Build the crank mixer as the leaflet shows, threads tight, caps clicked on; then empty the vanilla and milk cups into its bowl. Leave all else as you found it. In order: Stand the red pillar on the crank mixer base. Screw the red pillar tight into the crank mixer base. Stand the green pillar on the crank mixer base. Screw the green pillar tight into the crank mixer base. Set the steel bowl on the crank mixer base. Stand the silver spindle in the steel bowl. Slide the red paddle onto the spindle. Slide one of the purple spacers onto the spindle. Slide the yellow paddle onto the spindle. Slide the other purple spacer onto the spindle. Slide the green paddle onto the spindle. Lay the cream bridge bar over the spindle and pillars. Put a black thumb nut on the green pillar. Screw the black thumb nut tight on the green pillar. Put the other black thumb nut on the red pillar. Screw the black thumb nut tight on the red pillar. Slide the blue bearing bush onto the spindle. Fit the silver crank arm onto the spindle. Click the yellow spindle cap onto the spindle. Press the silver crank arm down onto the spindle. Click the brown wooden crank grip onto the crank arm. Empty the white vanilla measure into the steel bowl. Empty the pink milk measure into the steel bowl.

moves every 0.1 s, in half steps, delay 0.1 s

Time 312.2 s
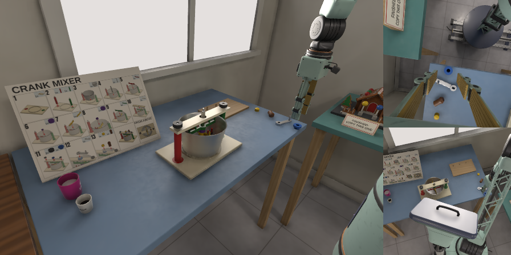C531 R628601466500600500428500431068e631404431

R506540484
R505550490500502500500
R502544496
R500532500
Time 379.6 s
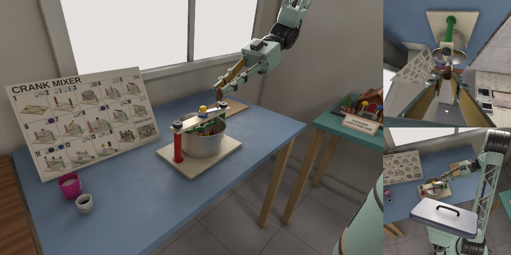C531 R534564432428546448559501420025e605414437

R499510498
R499510498
R500512500
R500512500
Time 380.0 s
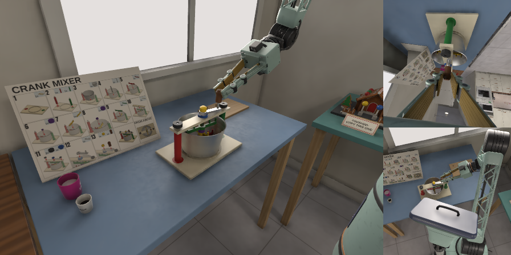C531 R533566432429548448560501420025e604415437

R500512500
R499512498
R499512498
R500512500
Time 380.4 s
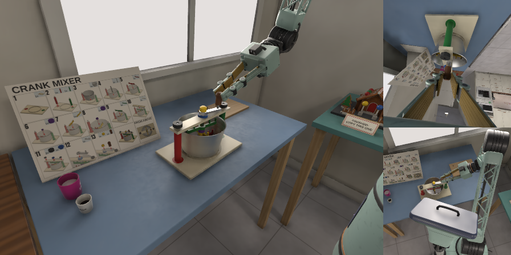C531 R533569431429548448560501420025e604417439

R500512500
R500510500
R499510498
R500510500
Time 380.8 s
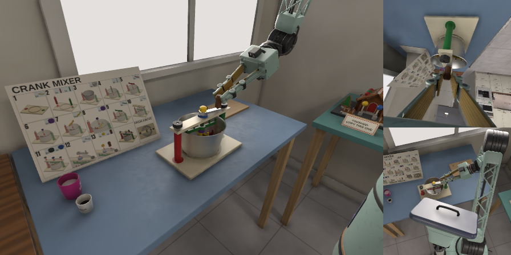C531 R533571431429548448560501420025e603418440

R498510501
hold
R499504498501500497500
R499502498
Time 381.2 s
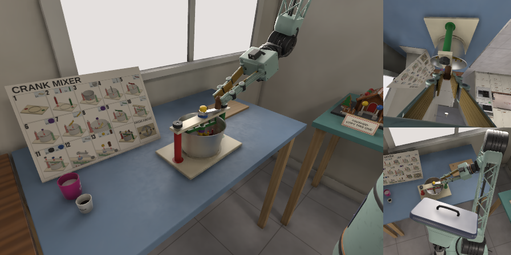C531 R533572432429547448560501420025e603419441

hold
R499504498
R499508498
R499512498
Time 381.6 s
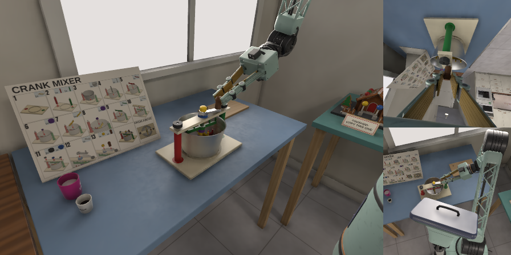C531 R534572432429548448559500420025e603419441

R499514498
R499516498
R497520499
R497524499
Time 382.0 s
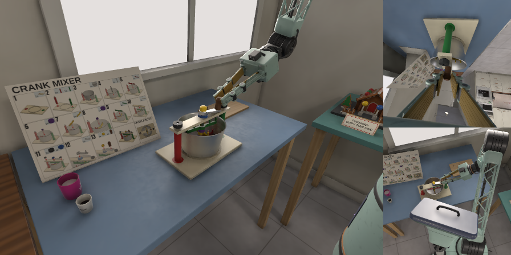C531 R534573432429547448560501420026e603421443

R497524499
R499520498
hold
hold
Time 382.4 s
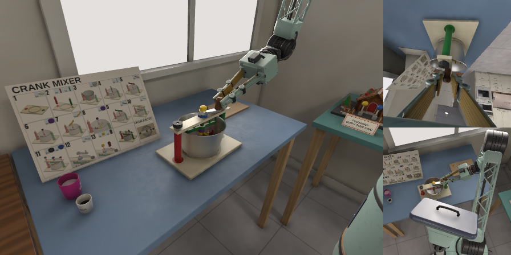C531 R534575432429547447560500420025e603422444

hold
R499506498502500499515
R499500498
hold
hold
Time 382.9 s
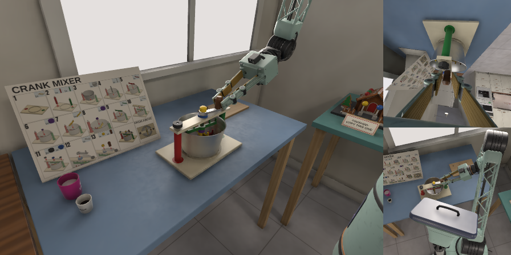C531 R534576432429547448560501420040e603422444

R498498501501500497500
hold
R500500500
hold
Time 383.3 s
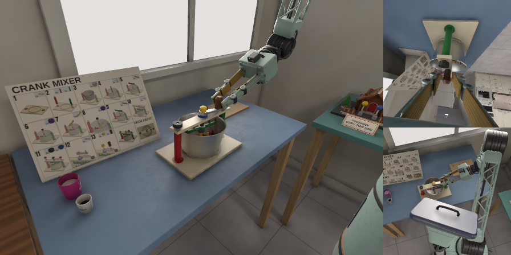C531 R533575431430548448560500420041e602421443

hold
hold
R500476500
R500452500
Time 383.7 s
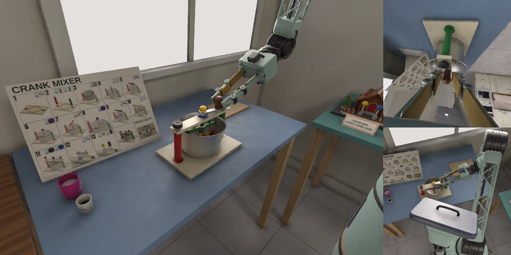C531 R533574432429548448559500420041e603420442

R499440498
R494446494
R476458477
R454468461501500502510
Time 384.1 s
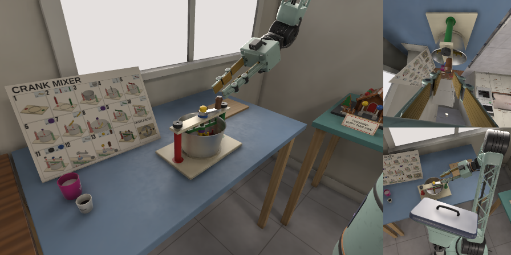C531 R533563431430549448559500420041e604412435

R428484439
R414490425501502502500
R406500420502502499500
R407506417502502499500
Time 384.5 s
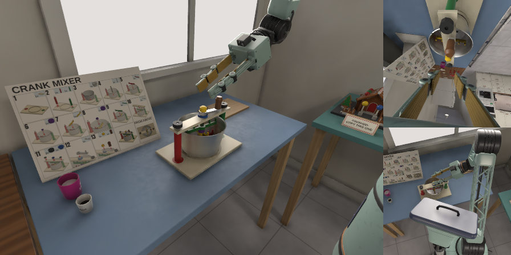C531 R514560415430550449559501419051e590406422

R407510417502504499500
R408514419503504501500
R408518419503504498500
R408522419503504498500
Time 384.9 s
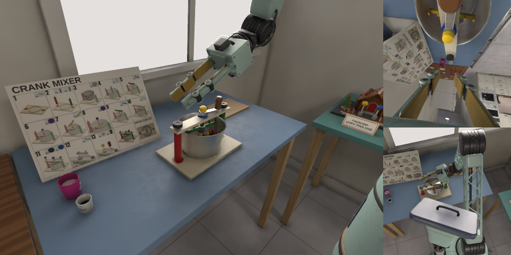C531 R497562400430552451558502419051e578405414

R407524417502504499500
R408528419502504499500
R409530421502504496500
R409534421502504496500
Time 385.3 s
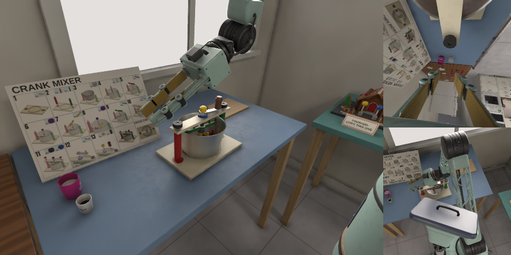C531 R474568381431555453557501418051e556408399

R411538421504504495500
R411544424
R413548423505504497500
R415558426504504495500
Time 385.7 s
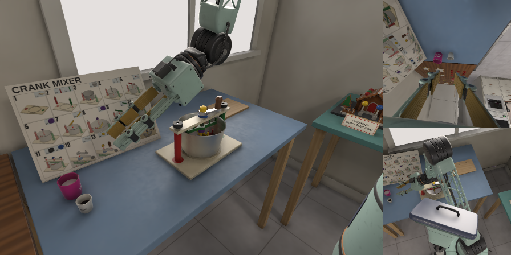C531 R455577364433559455556500417051e539413386

R421566429504504495500
R431574440504504495500
R445574455
R464568471502502499500
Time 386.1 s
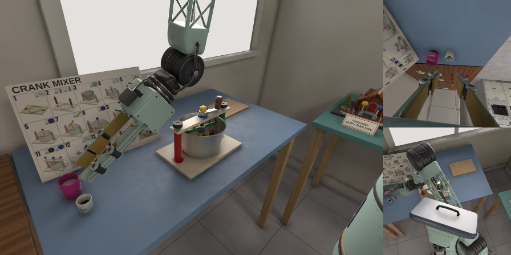C531 R440591351435562457555500416051e522424376

R484556486
R494542494
R499526498
R500516500502502499500
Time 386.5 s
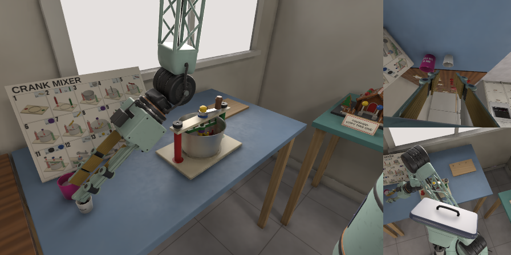C531 R438601349435562457554500416051e515432376

hold
hold
hold
R499522503
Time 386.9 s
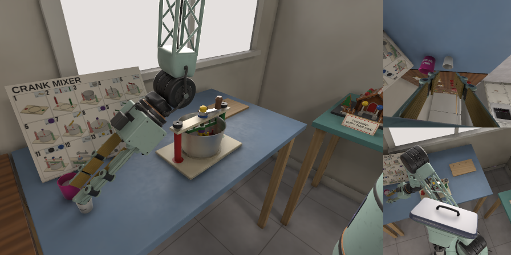C531 R438601349435563458554500416051e515432375

R502546506
R502558506
R503550501
R502534499
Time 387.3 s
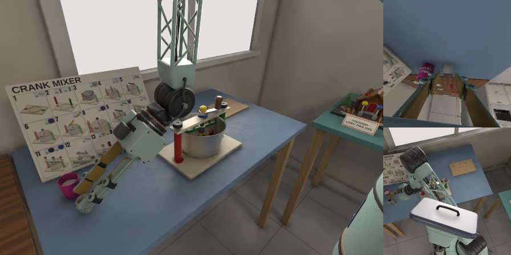C531 R438610350435563458554500416051e511439378

R500522500
hold
hold
hold
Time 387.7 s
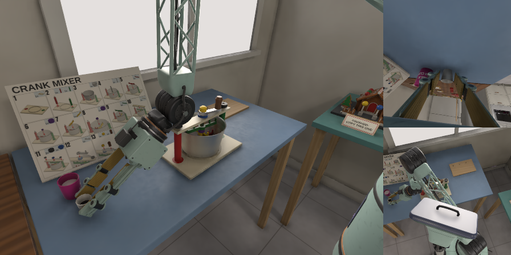C531 R438614350435563458554500416051e508444379

R500500500500500500482
R500502500
hold
hold
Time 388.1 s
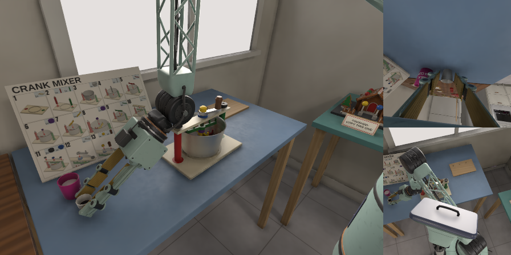C531 R438614350435563458554500416047e508444379

hold
hold
hold
R500500500500500500495
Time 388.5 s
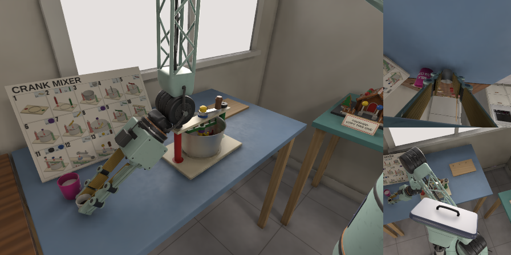C531 R438614350435563458554500416036e508444379

hold
hold
R500484500
R501464502
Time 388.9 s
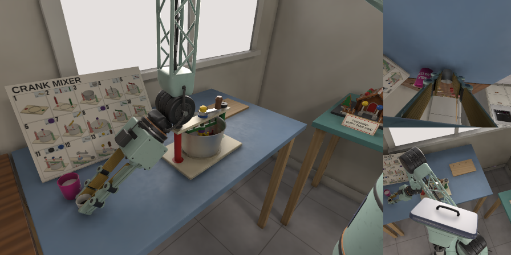C531 R438614350434563458554500416035e508444379

R508444509502498499500
R517432520502494499500
R528430532502488499500
R534434542502486499500
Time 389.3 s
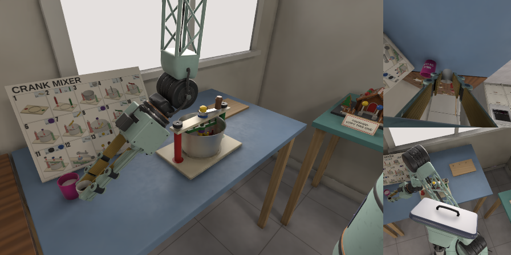C531 R442600354436564457557502418035e518431379

R540442551501484497500
R545446555501484497500
R547452558503484498500
R548456560503484498500
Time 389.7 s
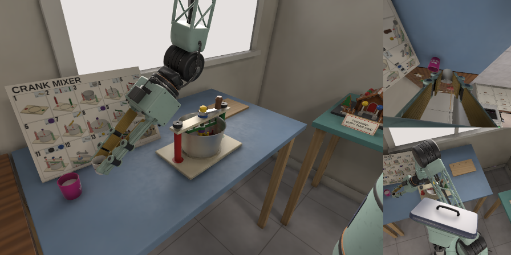C531 R451588365442565452565502424035e531421387

R549460561502484496500
R553466564502484496500
R553468564503484498500
R553470564502484496500
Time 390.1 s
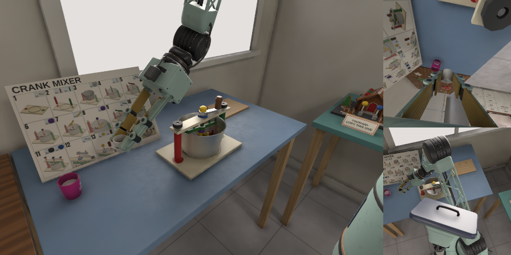C531 R462580378448567448573503432035e543415394

R553474564502484496500
R552476566502482496500
R555478567504484495500
R555480567504484495500
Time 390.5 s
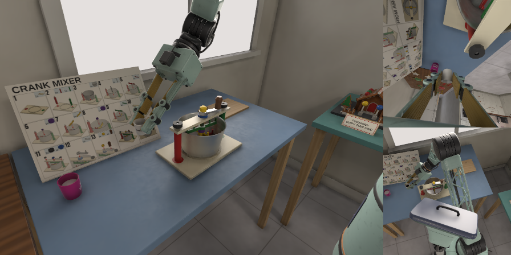C531 R472575390454569444580503440035e550412400

R557482566504484495500
R555484567504484495500
R555486567502484496500
R556490569502484496500
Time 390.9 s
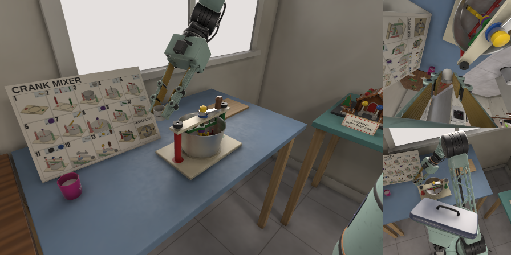C531 R485571405463572441586503450035e560411408

R556494569504484495500
R557496566504484495500
R557500566503484493500
R555506567503484493500
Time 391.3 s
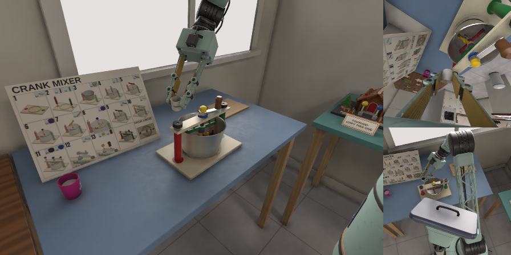C531 R495569417470574439591502458035e564412413

R551512565502486496500
R546518556502490496500
R536528541502494496500
R523534528
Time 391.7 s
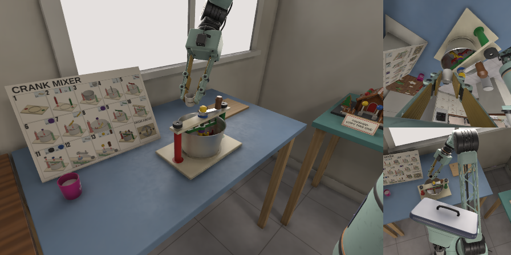C531 R507573431477575437594500466035e568418423

R511536514502498499500
R503536505502498499500
R500528500
R500516500
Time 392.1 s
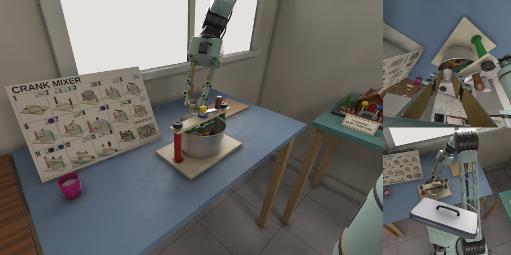C531 R508579433479575437595500468035e567421426

hold
R500502500
hold
hold
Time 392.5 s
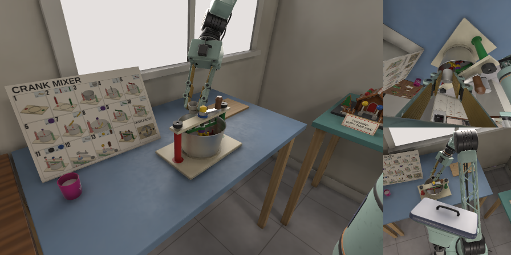C531 R508580433479575438595500468035e566422427

R499496498516500495500
R498492497533500488500
R500486493542500485500
R500488496542500485500
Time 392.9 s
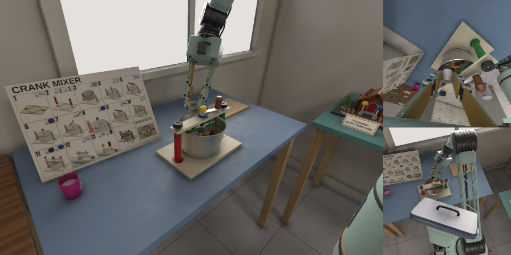C531 R508579432483586452594500467035e566413416

R498488494539498487500
R497490495538498485500
R497490495538500485500
R497490495539500487500
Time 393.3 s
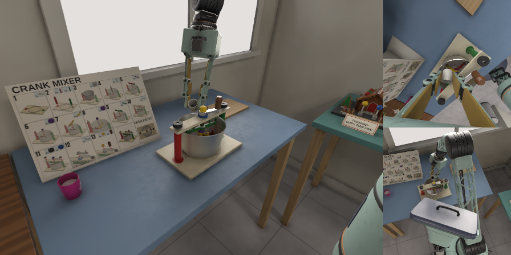C531 R508578431491596473594500467035e565404403

R498490494537500488500
R498492494536500486500
R497492495536500486500
R497492495536498486500
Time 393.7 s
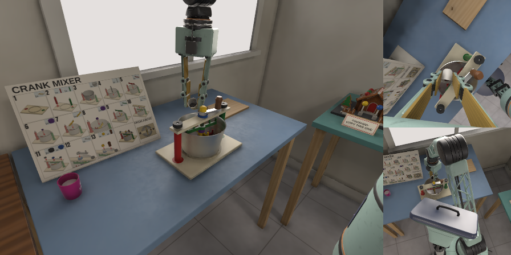C531 R507576430501600502594500467035e562396384

R497490495535498487500
R496492493535500487500
R496492493535500487500
R497492492535500487500
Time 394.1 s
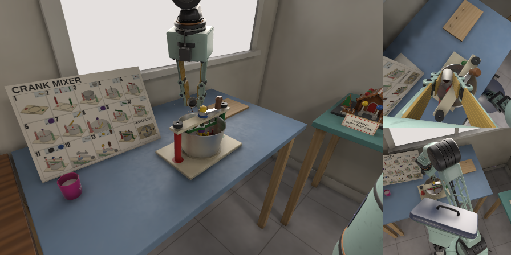C531 R507574428509596526595500468035e556395373

R497490495535500487500
R497490495535500487500
R497492495535500487500
R497492495535500487500
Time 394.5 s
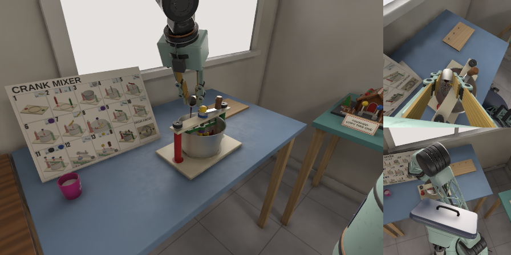C531 R506572427516587547595500468035e547397363

R496492493533500488500
R498494494531500489500
R498496494530500491500
R498498494527500490500
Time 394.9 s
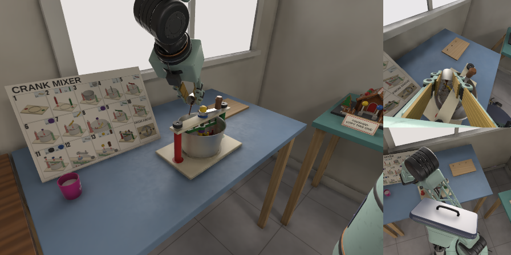C531 R506571426522573565595500468035e537403356

R497500495525502491500
R497500495523502492500
R497500495523500492500
R498500494521500491500
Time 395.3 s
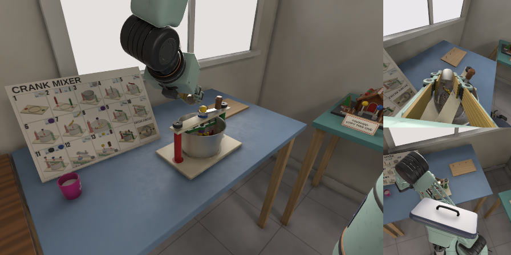C531 R505571424526560576595500467035e527411350

R500502496519500493500
R501502497514500496500
R499500498509500496500
hold
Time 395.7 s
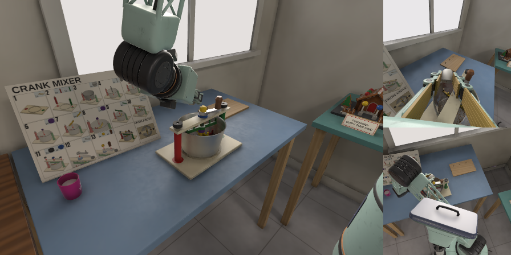C531 R505571424528551581595500467035e521416348

R500500500
hold
hold
hold
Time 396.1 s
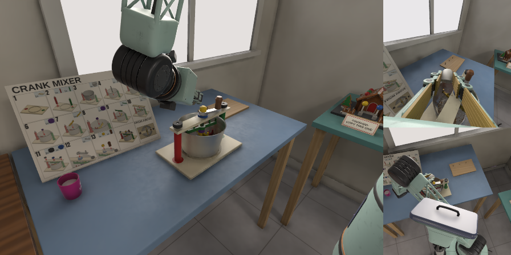C531 R505571424528550582595500467035e520417347

R501500502491500504500
R503500508473500510500
R506502513453500516500
R507506515442500521500
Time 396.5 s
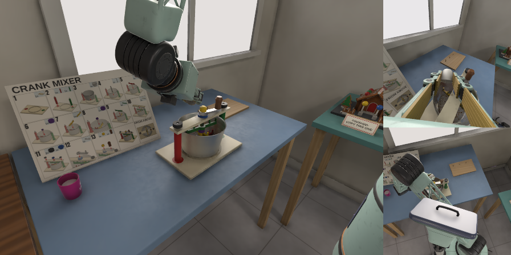C531 R506571425526563573594499467035e529409352

R506506513439500523500
R503506512445500521500
R499506510454500518500
R499508510462500515500
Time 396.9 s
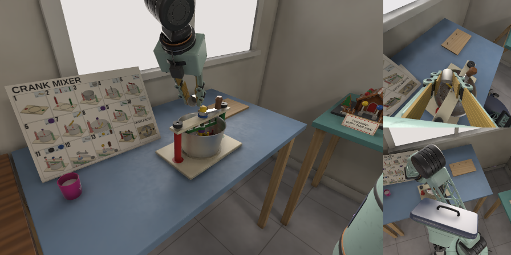C531 R507573427517587547594499467035e545399362

R501508509464500514500
R503508508465498513500
R503508508465498513500
R500508507465500513500
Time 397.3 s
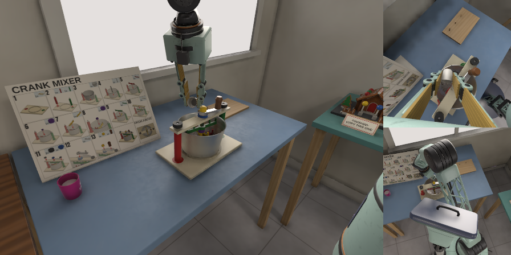C531 R507575429508597521595499468035e557395375

R500506507465502513500
R502506506465500513500
R502508506464500514500
R500510507460500516500
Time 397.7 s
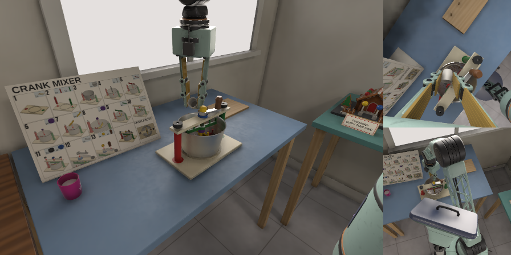C531 R507576430500600497595499467035e562397387

R500510507456500516500
R500508507464500514500
hold
R500500500495502503500
